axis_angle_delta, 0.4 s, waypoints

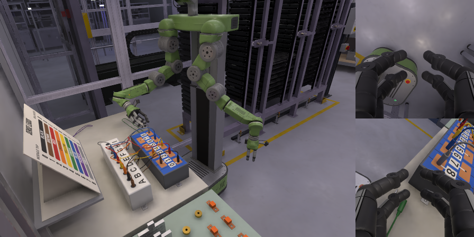R 463 -6 925, -15 84 -52, 86 37 36, 16, tips 19 -16 147, 18 16 147, -18 16 146, -18 -16 147. L 1 492 668, 0 0 -100, 89 46 0, 24, tips 18 20 146, 18 -20 147, -18 -20 147, -18 20 147. Base. Camera 1031 1017 1586, -56 -67 -49, -75 66 -6

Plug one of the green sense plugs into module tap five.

right position: 0.4 -0.4 -0.2; rotation: 0.63 0.78 0.03 0.3; gripper: 1.6; index: 0.0 0.0 0.0; middle: 0.0 0.1 0.0; ring: 0.0 -0.1 0.0
left position: 0.3 -0.3 0.2; rotation: 0.59 0.79 -0.19 0.5; gripper: 2.3; index: 0.0 0.0 0.0; middle: 0.0 0.0 0.0; ring: 0.0 0.0 0.0
base: -0.3 0.3 0.0
